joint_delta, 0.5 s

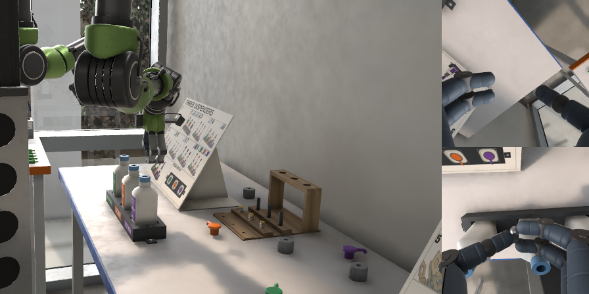R joints -36 -16 108 25 -59 139, 332 9 138, 0 0 -100, -34 -94 0, 2, tips 0 -11 129, 12 10 131, -12 7 130. L joints 18 -7 117 -42 -107 -102, 367 385 243, 0 0 -100, -34 94 0, 45, tips 0 32 130, 12 -31 131, -12 -31 131. Torso joints 817. Base. Camera -479 -1051 464, 69 69 -20, 71 -70 5

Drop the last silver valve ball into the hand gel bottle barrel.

R346570494430476630498t500502499i500497498m500501500 L500499501500500500499t500500500i500500499m500500499 B500500500
